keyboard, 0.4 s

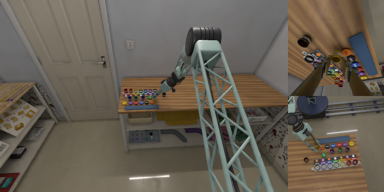R 116 794 1006, -46 83 32, -59 -1 -81, 37. Camera 870, 0 62 78, 100 0 0

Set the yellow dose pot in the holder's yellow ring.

> a75 r8 w52 x5
